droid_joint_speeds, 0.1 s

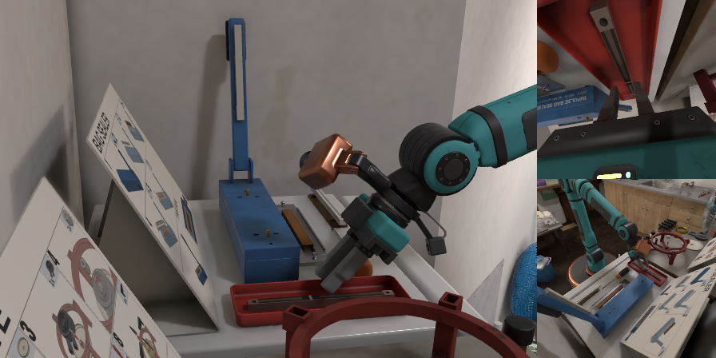R joints 9 -13 125 -3 28 4, 633 -98 45, 63 -13 -77, 19 98 0, 27. Camera 975 570 429, -33 -89 -31, -94 34 2

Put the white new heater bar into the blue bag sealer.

[0.20, -0.07, -0.02, -0.91, 0.22, 1.35, 0.75]
